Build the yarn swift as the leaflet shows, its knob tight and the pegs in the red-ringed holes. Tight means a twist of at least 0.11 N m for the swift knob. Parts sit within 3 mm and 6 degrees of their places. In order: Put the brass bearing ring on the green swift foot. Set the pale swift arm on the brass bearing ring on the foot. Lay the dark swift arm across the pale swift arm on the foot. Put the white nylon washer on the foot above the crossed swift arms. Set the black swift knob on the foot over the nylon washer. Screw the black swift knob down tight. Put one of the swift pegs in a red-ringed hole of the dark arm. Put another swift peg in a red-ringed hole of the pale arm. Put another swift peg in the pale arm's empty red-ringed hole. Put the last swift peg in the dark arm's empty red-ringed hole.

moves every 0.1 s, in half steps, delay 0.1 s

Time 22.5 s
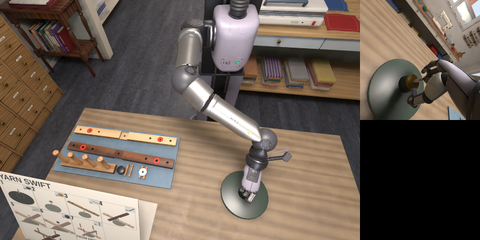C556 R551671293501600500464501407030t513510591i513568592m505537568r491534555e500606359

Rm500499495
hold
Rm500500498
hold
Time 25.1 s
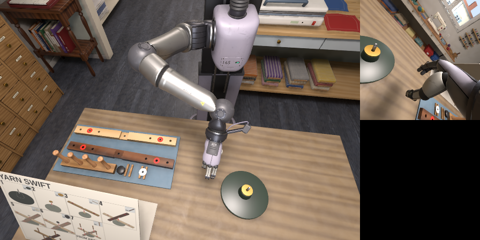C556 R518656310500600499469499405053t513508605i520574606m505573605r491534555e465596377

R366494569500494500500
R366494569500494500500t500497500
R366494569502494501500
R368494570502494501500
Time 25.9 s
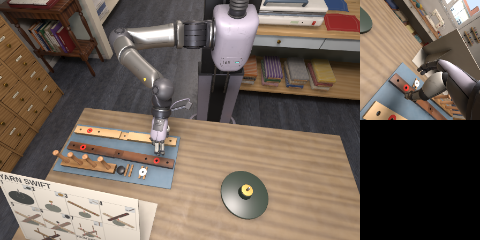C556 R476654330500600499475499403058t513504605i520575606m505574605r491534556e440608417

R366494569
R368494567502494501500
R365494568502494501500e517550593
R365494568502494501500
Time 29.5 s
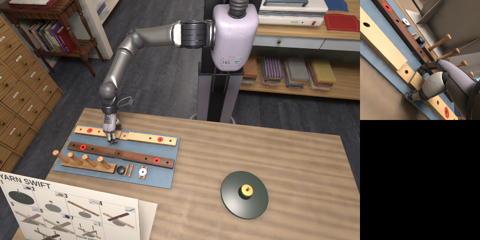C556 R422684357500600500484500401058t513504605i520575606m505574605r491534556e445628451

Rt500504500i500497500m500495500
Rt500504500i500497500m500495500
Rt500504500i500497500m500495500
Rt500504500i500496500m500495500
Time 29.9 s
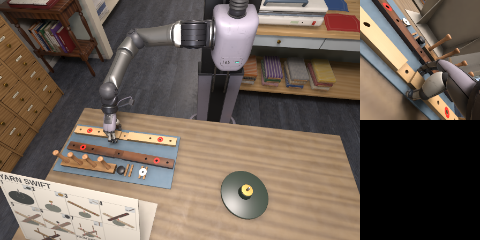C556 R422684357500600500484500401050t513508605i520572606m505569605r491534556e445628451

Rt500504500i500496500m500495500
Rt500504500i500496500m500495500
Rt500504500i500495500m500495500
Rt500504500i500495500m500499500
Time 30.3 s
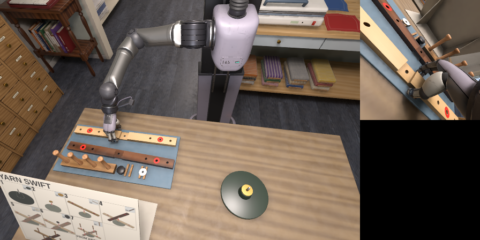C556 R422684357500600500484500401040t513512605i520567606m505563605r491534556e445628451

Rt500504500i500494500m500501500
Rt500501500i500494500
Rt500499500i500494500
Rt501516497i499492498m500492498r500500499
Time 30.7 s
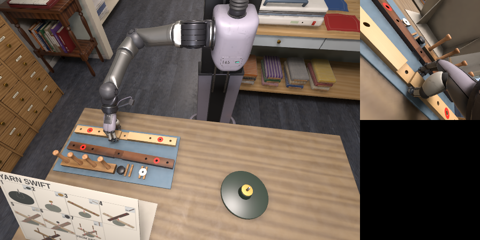C556 R422684357500600500484500401035t513515605i520561606m505563605r491534556e445628451

Rt503533488i498485495m499484494r500500497
Rt505544479i498479492m499479491
Rt505542480
Rt505542480i498477492m499479491r500500498
Rr500500498
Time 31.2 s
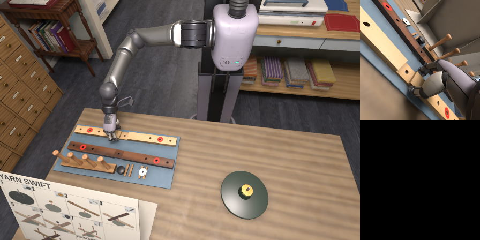C556 R422684357500600500484500401030t513518604i521560605m504560605r491534552e445628451

Rr500500498
hold
Rt505542479r500500498
hold
R501496498500502500500
R500482500500502493500r500501498
R500464500497500486500
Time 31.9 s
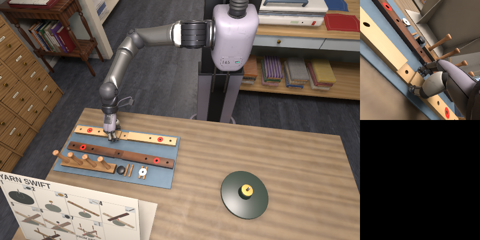C556 R422684357500600500484500401029t513518604i521560605m504560605r491534549e445628451

R500442500496500481500
R500424500496500481500
R500400500i497476491r500501499
R504378498498500492500
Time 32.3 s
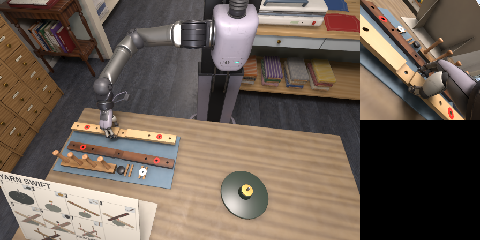C556 R422676357509600499484500401029t513518604i521560605m504560605r491535548e445628451

R522368488499506497500
R547372481499512497500
R581402466500524500500e491484484
R610438456500532500500e490484476
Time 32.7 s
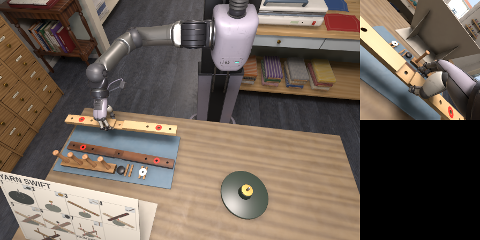C556 R425657356512599498480500402029t512518604i522560605m504560605r491536547e444626450

R631468446500538500500e486480467
R640486440500540500500
R645494439498542499500
R645498439498542499500
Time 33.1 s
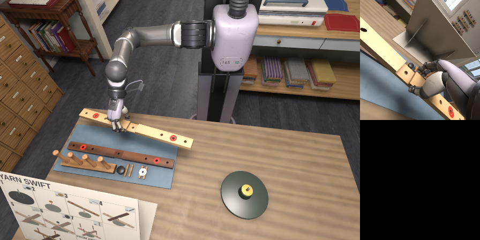C556 R444652348510599496462501407029t512518604i522560605m504560605r491536547e442623446

R645498439498542499500
R645498439498542499500
R645498439498542499500
R647498440498542499500
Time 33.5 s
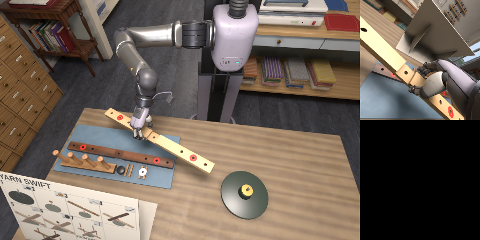C556 R466652338509599494443501418029t512518604i522560605m504560605r491536547e439615430

R647498440498542499500
R647496440498544499500
R647496440498544499500
R647496440498544499500t507542479i495475491e615448334
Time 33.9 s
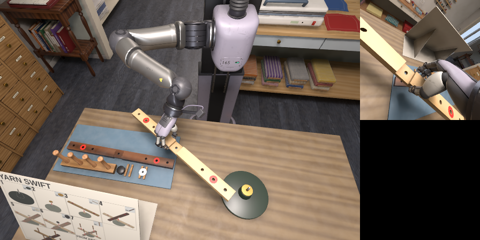C556 R490652327508599492424501435029t512518604i522560605m504560605r491536547e448599397

R647498440498542499500e626466349
R647498440498542499500e639482362
R648498441498542499500e651492377
R648498441499542502500
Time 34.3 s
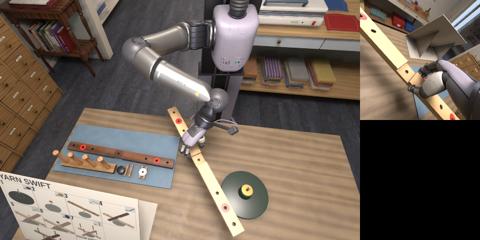C556 R508652319506599490413501451029t515518605i517560606m503559604r491536547e462595380

R650498442499540502500e672492413
R649498444500540500500e687490431
R646496444498540499500t502542479i500475491m502481492e695490451
R641500445498540499500e696502471
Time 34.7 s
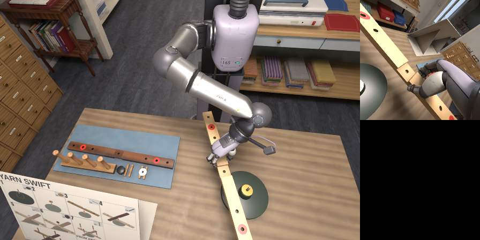C556 R533652308503599490403500474029t516518605i518560606m504559604r491536547e495593363

R620512455496534499500
R593528466496526499500t501542479m499482493
R559538480
R528538490
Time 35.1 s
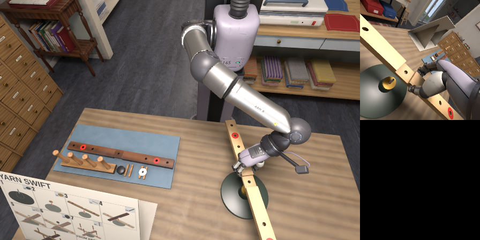C556 R548655302501599489401500489029t513518604i520560606m507560605r491536547e515596361

R512526496m498480492
hold
Rt510541480m497478491
hold
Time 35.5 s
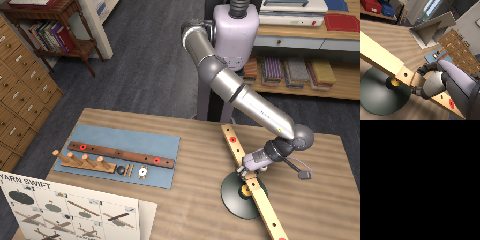C556 R550659301501599489400500491029t507519604i521559606m507561605r491536547e521600360

hold
Rt511541479m500478490
hold
R499496504
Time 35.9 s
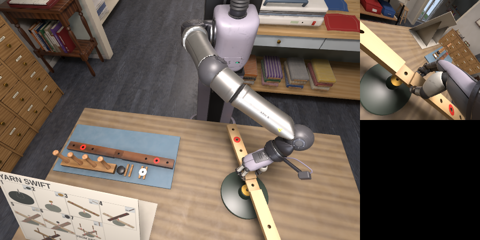C556 R550659301502599488400500490029t511518604i520559606m507560605r491536547e521600360

R498496506m497480492
R498496506500502500500
hold
hold
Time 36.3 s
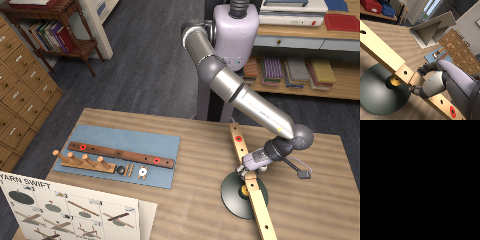C556 R550659302501599488400500491029t513518604i520559606m506560605r491536547e520600360

hold
hold
hold
hold
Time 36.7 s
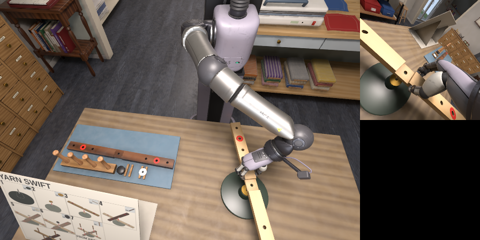C556 R550659302501599489400500491029t514518604i520559606m506560605r491536547e520600360

R499508502
R497520501497500501500
R496530502
R498532503
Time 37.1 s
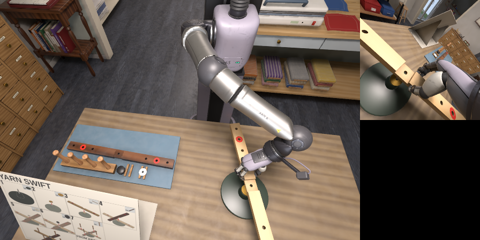C556 R550661302501599488400500491029t514518604i520559606m506560605r491536547e520600360

R499530502499500502500
R499528502
R502528501
R501530503
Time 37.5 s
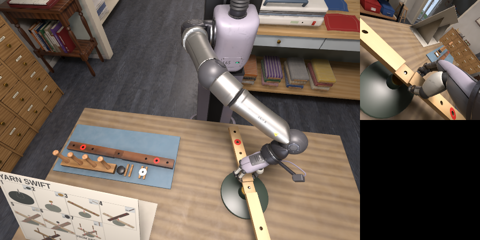C556 R549666302501599488400500491029t514518604i520559606m506560605r491536547e521603360

R501530503
R500528500
R500518500
hold
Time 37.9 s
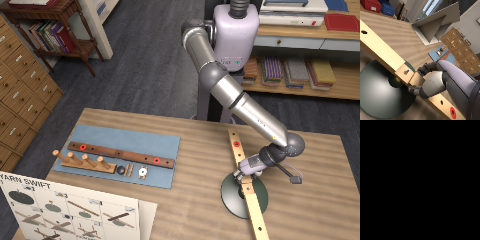C556 R550671302501599488400500491029t513517604i520559606m506559605r491536547e521605360

hold
hold
R499498502t504534488i497482494m499485495
Rt501512498i499494499m500495499
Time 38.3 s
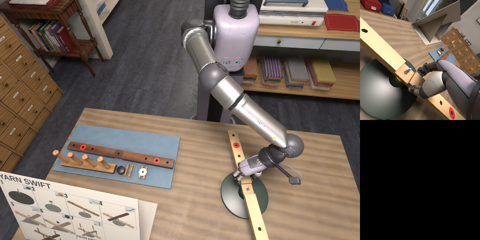C556 R550672302501599488400499491030t513517604i520559606m506559605r491536547e522606360

Rt500499500i500501500m500501500
Rt500498500i501502500m500502500
R501498503t500498500i500504500m500503500
Rt500497499i500504500m500504500
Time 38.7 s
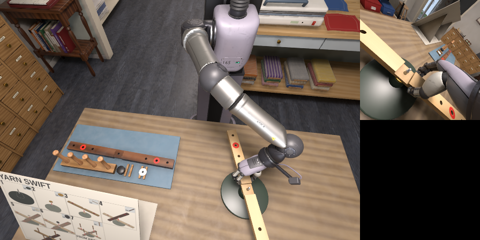C556 R549672302501599488400499491035t513514605i520561606m506561605r491536547e522606360

Rt500490499i500511500m500511500r500499504
Rt500490500i500511500m499512500r500498505
Rt500493500m499508500r500498507
Rt500498500
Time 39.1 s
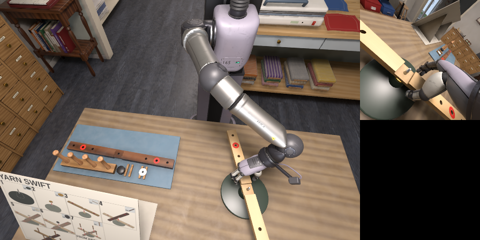C556 R549672302501599488400499491055t513505604i520572606m506572605r491534551e522606360

Rr500500503
Rr500500502
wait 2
R499472502507498500500e496496499
R493446503512498501500t500499500m500501500
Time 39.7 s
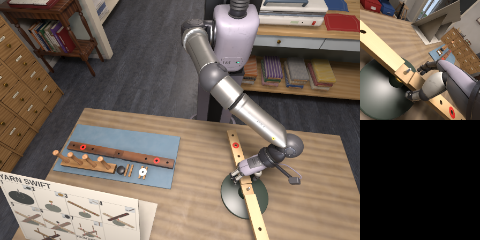C556 R549672302501599488400499491057t513505604i520574606m505574605r491534555e522606360

R469418506519492501500
R442410514521484502500
R407426524518472502500
R377450533511464502500e353432517
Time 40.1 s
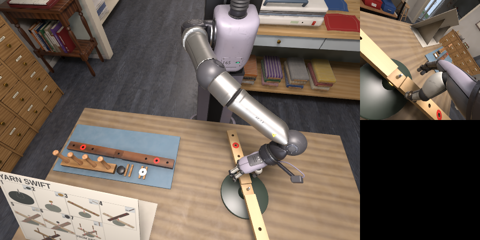C556 R545661303500600496401500486058t513504604i520574606m505574605r491534555e514598360

R359472537506460502500e335442531
R351484542503458499500e330454544
R352490545500458500500e336462561
R352492545500458500500e341472574
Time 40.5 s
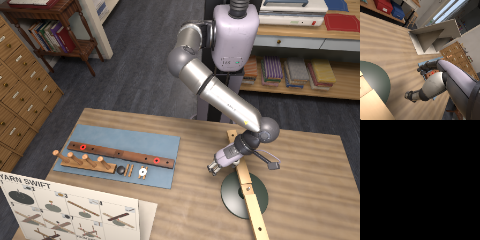C556 R526656307500600500405500469058t513504604i520574606m505574605r491534555e495591363

R353492546500458500500e348484586
R353492543502458501500e355496597
R353494543502458501500
R353494543502456501500
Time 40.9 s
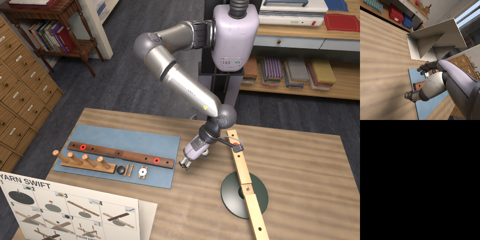C556 R503655313500600499414500449058t513504604i520574606m505574605r491534555e471588375

R356494542500456500500
R356492542500456500500
R356494542500458500500e405564641
R354494541500458500500e419582641
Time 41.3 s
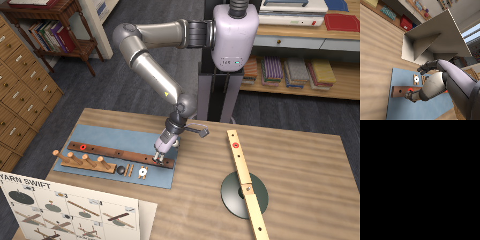C556 R481654319500600500428500430058t513504604i520574606m505574605r491534555e452591394

R351494542500458500500
R351494542500458500500
R349494541499456502500
R352494540499456502500
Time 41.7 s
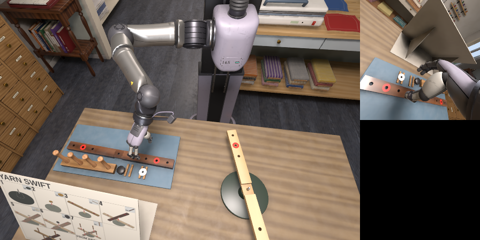C556 R458653325501600500445501416058t513504604i520574606m505574605r491534555e441603415

R352498540499456502500
R355506540501458503500
R370530535501462503500
R391556530501468503500
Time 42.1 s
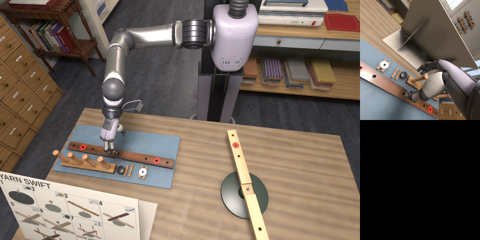C556 R435653331501600500465500406058t513504604i520574606m505574605r491534555e439615428

R423576521499478502500
R453586512499486502500
R478576507
R492560504
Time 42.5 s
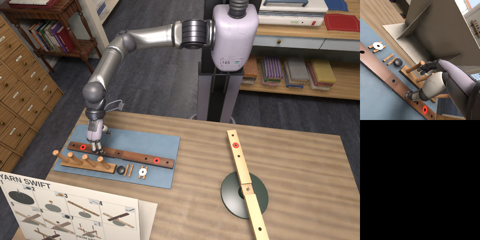C556 R421663335501600500479500402058t513504604i520574606m505574605r491534555e439618431

R499536502
hold
hold
hold
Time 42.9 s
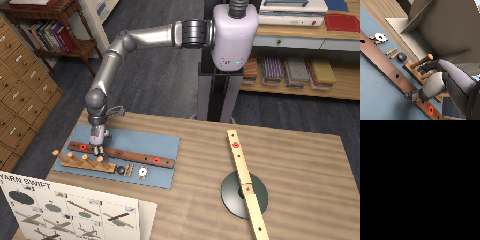C556 R420670335500600500480500402058t513504604i520574606m505574605r491534555e439618430

hold
hold
hold
R504498498
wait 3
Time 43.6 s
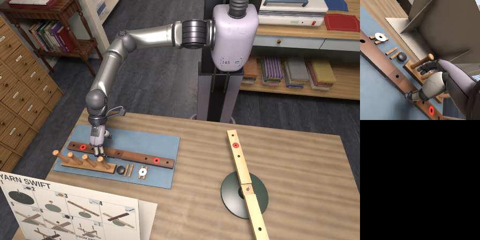C556 R420670335500600500480500402058t513504604i520574606m505574605r491534555e439618430

R503498499
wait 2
R503518502
R504540505500502500500
R504560505
R502568504
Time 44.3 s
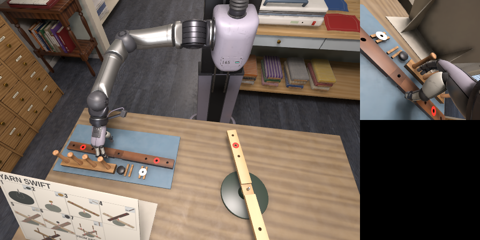C556 R420675335500600500480500402058t513504604i520574606m505574605r491534555e439618430

R502560501
R502548501
R502528501
hold
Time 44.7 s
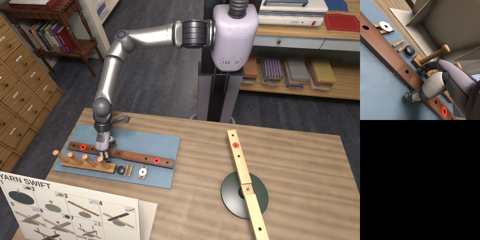C556 R420683335500600500480500402058t513504604i520574606m505574605r491534555e439616428

R502504501
Rt500505500i500498499m500496500
Rt500506500i500497499m500495500
Rt500506500i500496500m500495500
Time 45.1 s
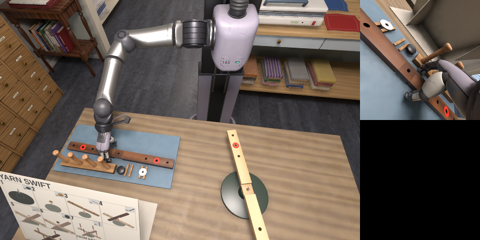C556 R420684336500600499479499402054t513506604i520573605m505572605r491534555e439616427

Rt500505500i500494500m500495500
Rt500505500i500494500m500495500
Ri500495500m500495500
Rt499504500i500495500m500495500
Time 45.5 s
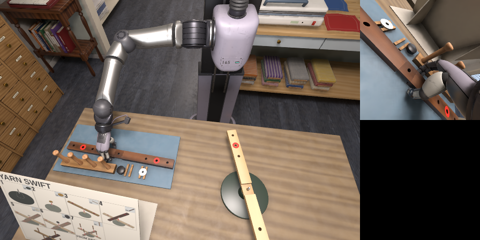C556 R420684335500600500480500402042t513512604i520566605m505566605r491534555e439616427

Rt499504500i500495500m500495500
Rt500504500i500495500m500495500
Rt500504500i500495500m500501500
Rt501507499i500497500m500497499
Rt502524494i499490498m499489496r500500498
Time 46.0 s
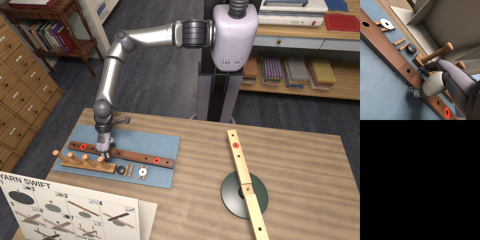C556 R420684335500600500480500402034t512516604i520561605m505562605r491534555e439616427

Rt504538484i498481494m499481492
Rt505540481i497479492m499480491r500500497
Rt505541480i497477492m499478491
Rr500500498
Rr500500498
Rr500500498
hold
Rr500500498
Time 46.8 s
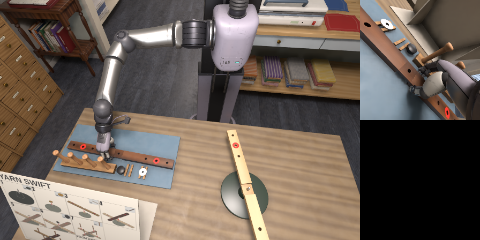C556 R420684335500600500480500402030t512519604i519561605m503561605r492534551e439616427

hold
R502496501
R502482501499500494500r500501498
R500464500497500486500
R500442500496500481500
R500422500496500481500
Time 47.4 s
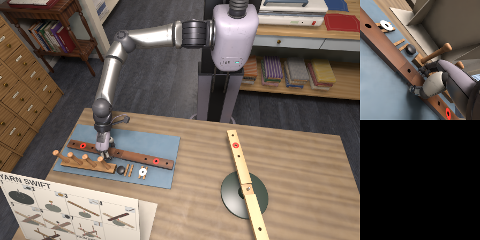C556 R420682335502600500480500402030t512519604i519561605m503560605r491534548e439616428

R502396501497500486500t504541480r500501499
R506374499
R524366492
R549372485
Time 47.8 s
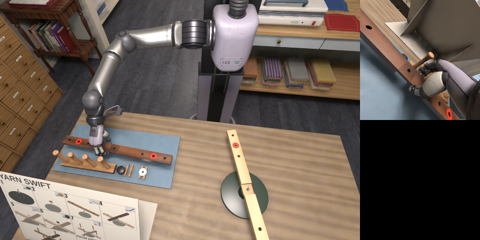C556 R420667335511599498480500402030t512519604i519561605m503560605r491535547e439618431

R584404472
R615438462
R635468454
R647486450500498500500
